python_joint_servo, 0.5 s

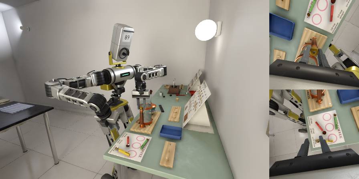R joints 100 88 -107 101 -61 84 -95, 336 -370 943, -13 49 -86, 97 26 1, 35. L joints 93 -6 -90 88 -87 90 -152, 341 -118 966, -1 0 -100, -92 -40 0, 26. Torso joints 407. Base. Camera 818 -798 1314, -59 76 -26, 80 60 -5
right.servo_j([1.743, 1.538, -1.870, 1.771, -1.056, 1.472, -1.661])
right.gripper.move(0.035)
left.servo_j([1.622, -0.107, -1.572, 1.537, -1.514, 1.568, -2.654])
left.gripper.move(0.026)
torso.move(0.407)
base.move(0.000, 0.000, 0.000)

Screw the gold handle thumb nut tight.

left.servo_j([1.622, -0.109, -1.571, 1.540, -1.521, 1.571, -2.861])
left.gripper.move(0.036)
